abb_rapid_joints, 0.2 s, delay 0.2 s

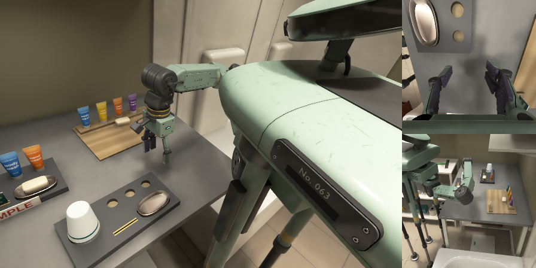R joints 23 103 -63 135 -60 99 5, 419 222 935, -1 0 -100, 92 38 -1, 71. Torso joints 590. Base. Camera -92 371 1408, 70 -41 -58, -40 -90 14
MoveAbsJ [22.7,103.4,-62.5,134.6,-60.3,98.7,5.2], vmax, fine, tool0;
g_MoveTo 70.6;
Set_torso [589.6];
Set_base [0.0,0.0,0.0];

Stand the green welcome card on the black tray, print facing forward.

MoveAbsJ [33.3,104.9,-66.0,126.0,-63.3,99.7,-14.1], vmax, fine, tool0;
